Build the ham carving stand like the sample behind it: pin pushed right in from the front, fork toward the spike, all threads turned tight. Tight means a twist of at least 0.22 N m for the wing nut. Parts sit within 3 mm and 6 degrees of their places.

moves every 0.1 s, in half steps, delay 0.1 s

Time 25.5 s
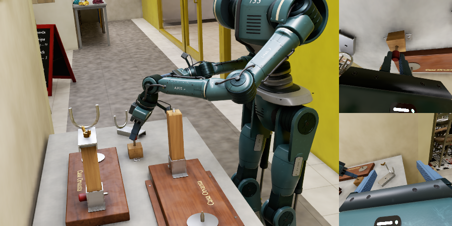C520 R479620674404513476476502597110e597612725 L459645593459591509478500402021e550593557

L506430499500502502500
L529428498493512505500e510478459
L558440495484526509500
L575460492472542517500
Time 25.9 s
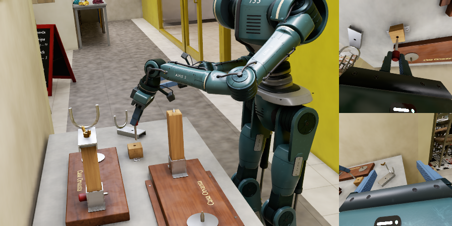C520 R479620674404513476476502597110e597611725 L464630592456590508470494405021e552590549

L584480490461556521500
L584496488455564522500
L582502486451564521500
L583508484449562519500
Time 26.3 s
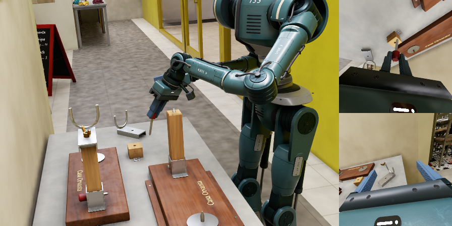C520 R479620674404513476476502597110e597611725 L481628589445583502438461432021e564588535

L583510482448560518500
L581514479446558518500
L578516477444556518500
L577518472440554517500
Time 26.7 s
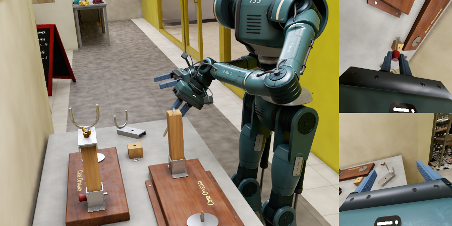C520 R479620674404513476476502597110e597611725 L498630585434575497427434483021e577585525

L577520470438552514500
L576522468436550514500e556478472
L572526465435546512500
L567528458433544511500
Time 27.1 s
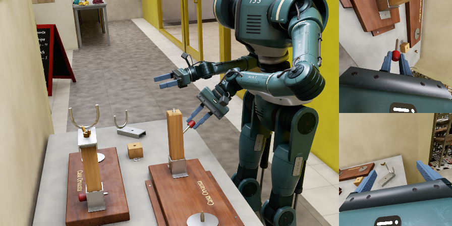C520 R479620674404513476476502597110e597612725 L514635579424564490438433541021e590580519

L564530455433542511500
L557532450431542511500
L552538445429540509500
L541540437429534507500
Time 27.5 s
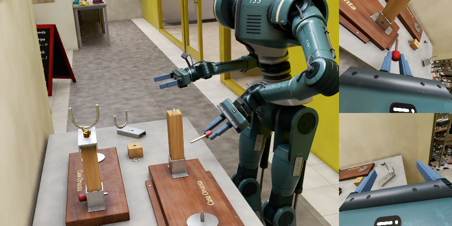C520 R479620674404513476476502597110e597611725 L526642568416553485461462584021e601577516

L530544430431530507500
L504544425446522504500e509492498
L482542427463516503500e493492497
L465526448482508500500
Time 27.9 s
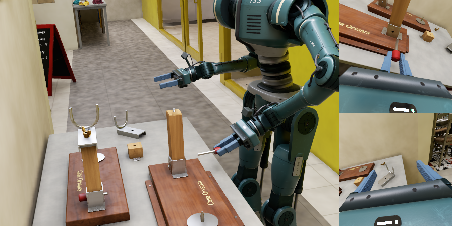C520 R479620674404513476476502597110e597611725 L528651553412543481478497598021e604576516

L467512473
L476502489
L486500497
hold
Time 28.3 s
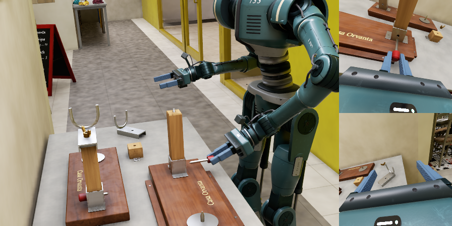C520 R479620674404513476476502597110e597612725 L523652550412543481479500598021e602576516

hold
hold
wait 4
L493498497498500502500
L483498495496502501500
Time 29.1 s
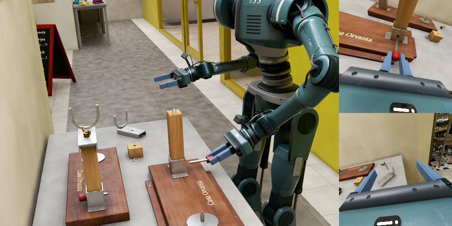C520 R479620674404513476476502597110e597612725 L522652550412543481479500598021e602576516

L479498494496502501500
L480498496
L478498496
L473500495
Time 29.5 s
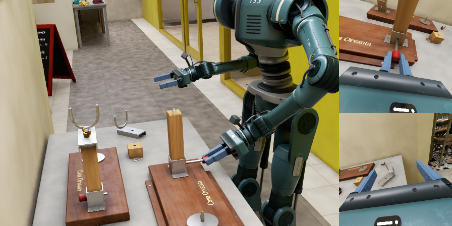C520 R479620674404513476476502597110e597612725 L518652548411542481480502598021e600576516

L467500493
L463500493
L461500490
L463500493
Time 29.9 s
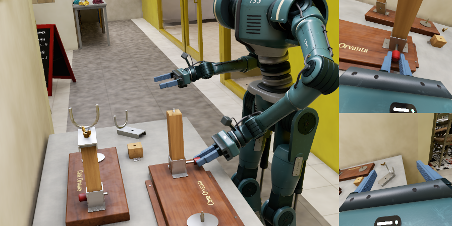C520 R479620674404513476476502597110e597612725 L511652547411542481480501598021e596577517

L469498492
L476498495
L485500495
L490500498
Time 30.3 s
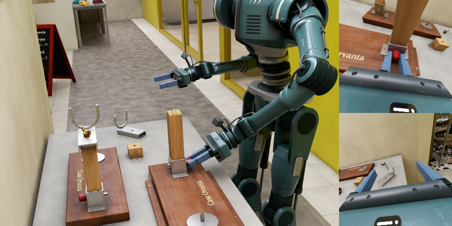C520 R479620674404513476476502597110e597612725 L505652546411542481480502598021e593577517

L494500499
hold
hold
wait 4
L496500499500500500519
